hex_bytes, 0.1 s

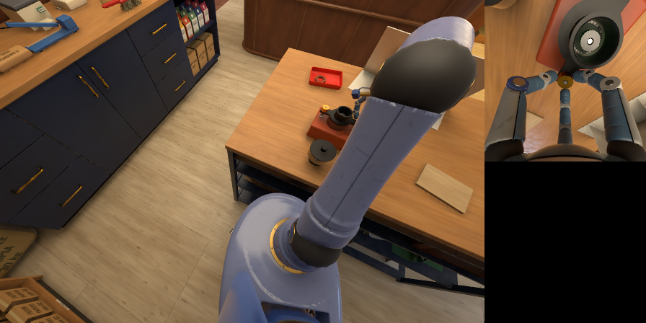R 436 495 434, 0 100 1, 53 0 85, 29, tips 0 -23 146, 19 11 146, -19 11 147. Base. Head 8 62. Camera 627, 0 88 47, 100 0 0

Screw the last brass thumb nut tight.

800800800800800800CFE8008187FE7F27F380181E7F17FF800800800800800
